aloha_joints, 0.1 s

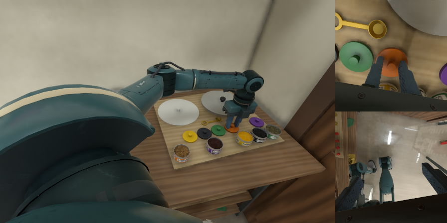R joints 103 61 -76 124 111 -107 66, 338 -239 251, 0 0 -100, 1 -100 0, 110. L joints 75 40 -81 71 79 -86 98, 559 284 27, -1 1 -100, 93 -38 -1, 29. Torso joints 346. Base. Head 55 40. Camera 77 70 483, 43 63 -65, 82 -57 0
[1.314, 0.702, -1.414, 1.237, 1.384, -1.510, 1.708, 0.26, 1.806, 1.073, -1.327, 2.172, 1.931, -1.874, 1.160, 1.00, 0.346, 0.000, 0.000, 0.000, 0.967, 0.704]

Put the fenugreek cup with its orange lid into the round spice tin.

[1.313, 0.703, -1.414, 1.240, 1.383, -1.508, 1.711, 0.00, 1.806, 1.073, -1.327, 2.172, 1.931, -1.874, 1.160, 1.00, 0.346, 0.000, 0.000, 0.000, 0.966, 0.704]
